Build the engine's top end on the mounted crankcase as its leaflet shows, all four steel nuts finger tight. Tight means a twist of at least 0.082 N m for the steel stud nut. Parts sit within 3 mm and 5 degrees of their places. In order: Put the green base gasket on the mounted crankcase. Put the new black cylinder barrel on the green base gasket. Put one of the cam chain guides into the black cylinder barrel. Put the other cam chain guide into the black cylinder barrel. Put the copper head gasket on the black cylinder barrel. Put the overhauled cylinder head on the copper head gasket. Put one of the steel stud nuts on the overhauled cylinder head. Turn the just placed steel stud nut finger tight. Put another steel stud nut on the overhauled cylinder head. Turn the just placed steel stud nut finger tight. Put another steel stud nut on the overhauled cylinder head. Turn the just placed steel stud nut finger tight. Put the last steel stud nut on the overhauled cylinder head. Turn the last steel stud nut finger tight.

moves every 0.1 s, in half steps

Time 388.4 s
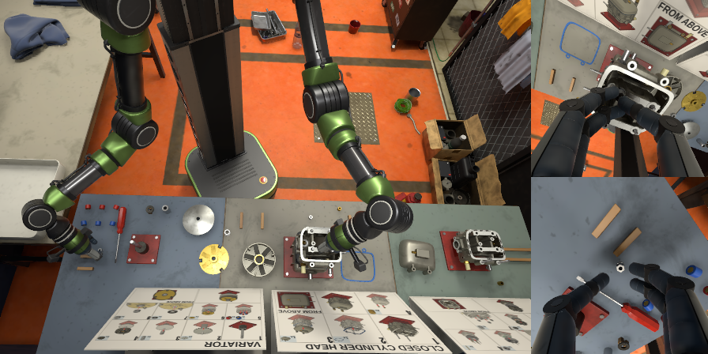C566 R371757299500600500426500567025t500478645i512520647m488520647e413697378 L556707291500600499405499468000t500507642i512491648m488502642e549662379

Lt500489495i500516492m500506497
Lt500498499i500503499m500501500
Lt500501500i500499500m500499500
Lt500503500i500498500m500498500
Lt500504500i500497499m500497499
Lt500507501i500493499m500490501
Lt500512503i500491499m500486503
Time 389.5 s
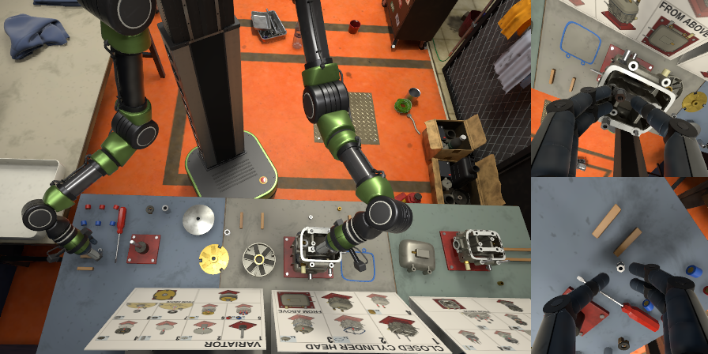C566 R371757299500600500426500567025t500478645i512520647m488520647e412697378 L556707291500600500405500468023t500523646i512481647m488484646e549663379

hold
L500500503500492500500m500499500
L500502503500472500500
L500504503500460500500
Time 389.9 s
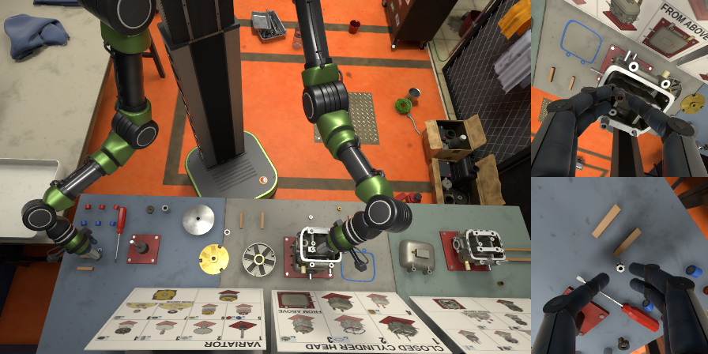C566 R371757299500600500426500567025t500478645i512520647m488520647e412697378 L556707291500600500407500463021t500520645i512481647m488482646e548663380

L499504504500468500500
hold
hold
hold
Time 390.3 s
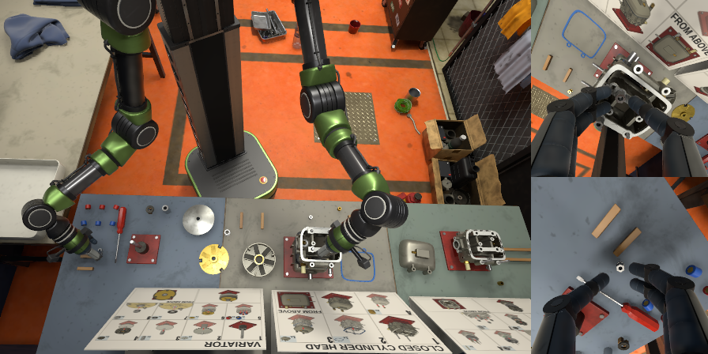C566 R371757299500600500426500567025t500478645i512520647m488520647e412697378 L556708291500600500413500450021t500520645i512481647m488482646e548666382

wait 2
Lt500495500i500506499m500504500
L503498503
Li500505500m500504500
Lt500495500i500505500m500504500
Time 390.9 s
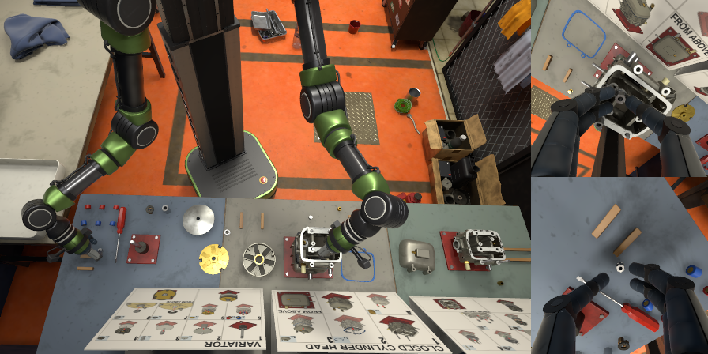C566 R371757299500600500426500567025t500478645i512520647m488520647e412697378 L556708291500600500413500450012t500516645i512486646m488485646e548666382

Lt500495500i500504500m500504500
L500498503500502500500t500495500i500505500m500504500
L503500503500520500500t500501500i500505500m500504500
L503500503500542500500i500505500m500504500
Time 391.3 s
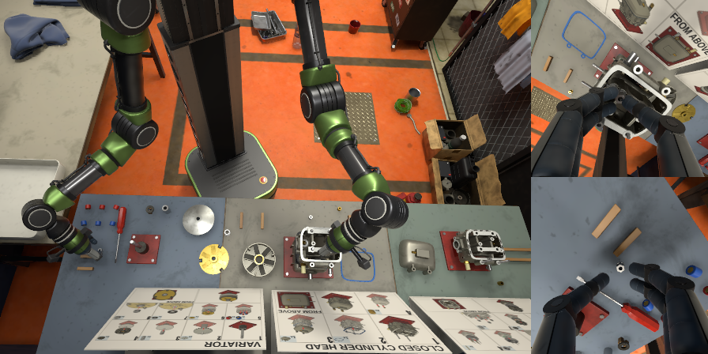C566 R371757299500600500426500567025t500478645i512520647m488520647e412697378 L556708291500600500412500453004t500512646i512491647m488490646e548665381

L505500504500556500500i500499500m500505500
L503500503500558500500i500499500m500505500
L502500504502542501500t500495498i500505498m500503499
Lt500484493i500514494m500509495
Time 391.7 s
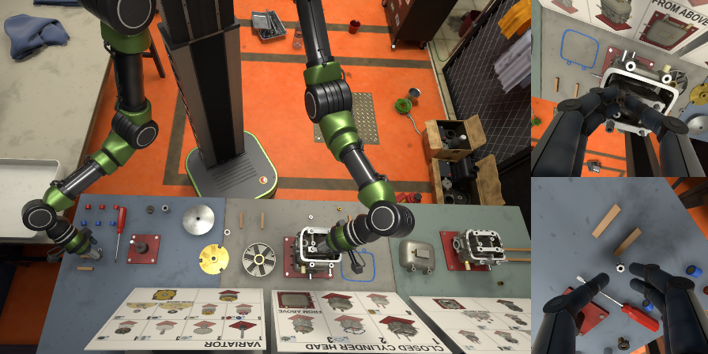C566 R371757299500600500426500567025t500478645i512520647m488520647e412697378 L557708290500600500402500483004t500514645i512491647m488495646e550659376

L501498506500508500500t500476487i500521490m500515491
Lt500476486i500520489m500515491
Lt500480489i500520489m500510494
Li500521489m500507496
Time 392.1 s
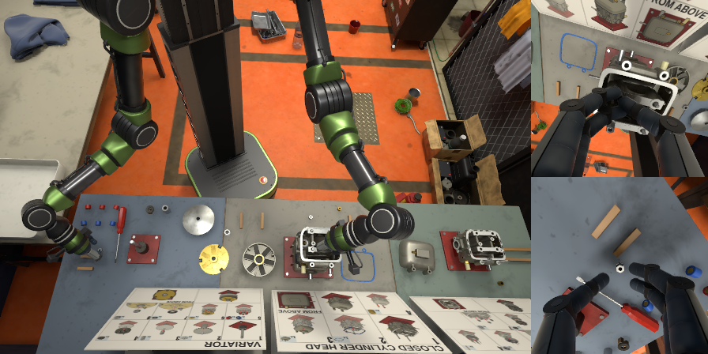C566 R371757299500600500426500568025t500478645i512520647m488520647e412697378 L556708290500600500401500487000t500507642i512493646m488504641e549658376

L502498504500500500500t500482491
hold
Li500524487
hold
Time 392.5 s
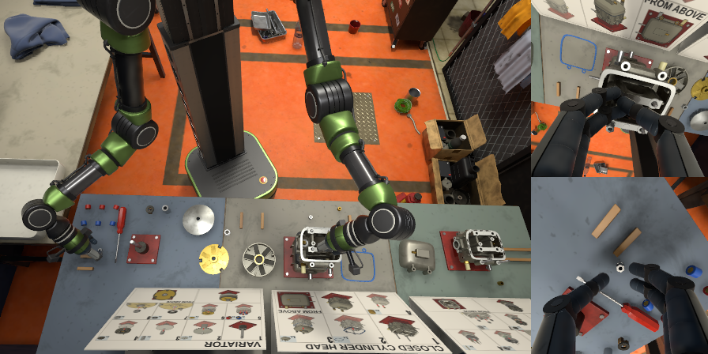C566 R371757299500600500426500567025t500478645i512520647m488520647e413697378 L556707290500600499401500487000t500506641i512493647m488503641e549657376

Lt500482490i500521488
Lt500486493i500517491m500504498
Lt500499499i500504496m500492502
Lt500512504i500483504m500482505
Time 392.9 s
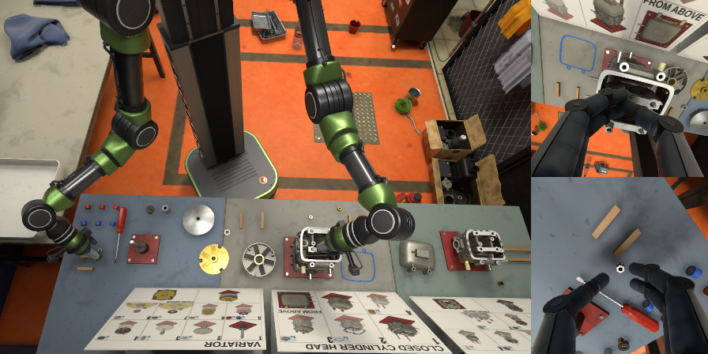C566 R371758299500600500426500567025t500478645i512520647m488520647e413697378 L556707289500600499401500487000t500504641i512502642m488500642e549657376

Lt500516505i500479505m500480505
Lt500518505i500475505m500479505
Lt500509502i500474506m500479505
Lt500502500i500474506m500481504
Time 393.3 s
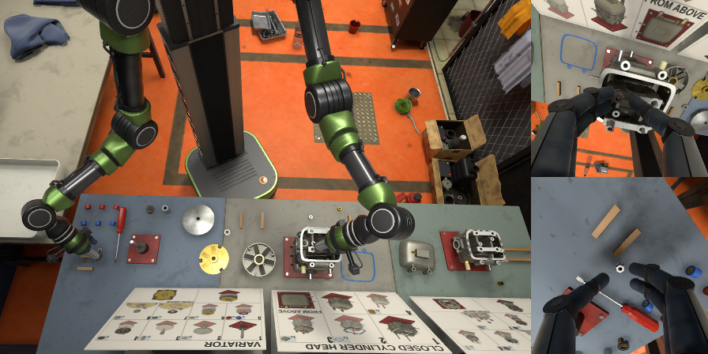C566 R371757299500600500426500567025t500478645i512520647m488520647e413697378 L556708290500600500401500487024t500521646i512480646m488479647e549657376

Li500487503m500497501
Lt500498500i500502500m500504500
Li500508499
Li500508499
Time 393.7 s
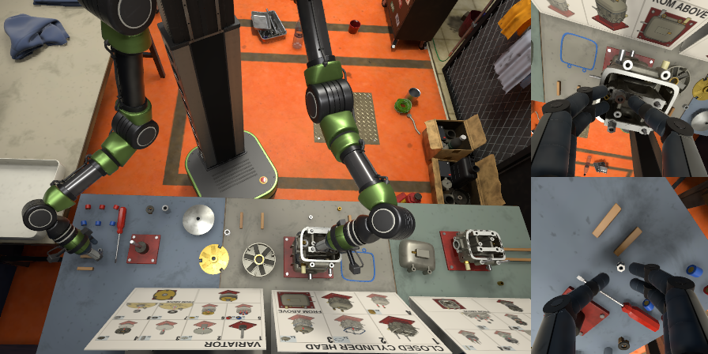C566 R372757299500600500426500567025t500478645i512520647m488520647e413697378 L556708290500600500401500487023t500520646i512478647m488480647e550658376

hold
hold
hold
L502498504500460500500
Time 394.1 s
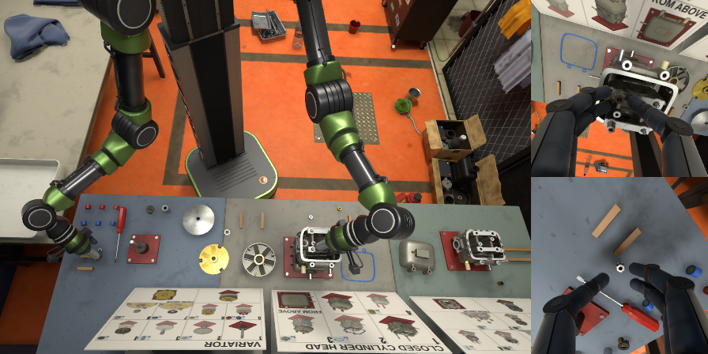C566 R371757299500600500426500567025t500478645i512520647m488520647e412697378 L556708290500600500401500486021t500519646i512481647m488481647e549658376

L500496500500420500500
L497496500500392500500
L497494497499384502500
L498498499499384502500
